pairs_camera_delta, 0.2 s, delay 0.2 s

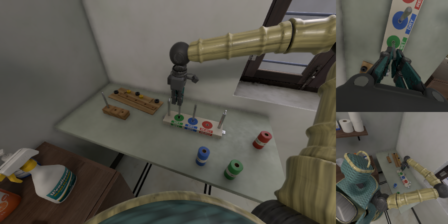R 48 -58 670, -1 72 70, -34 66 -68, 9. Base. Head -13 44. Camera 1463, 0 -72 -69

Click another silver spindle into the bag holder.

position x=+0 y=+20 z=+19 rotation rx=+0.0 ry=+0.1 rz=-0.1 grip=-9
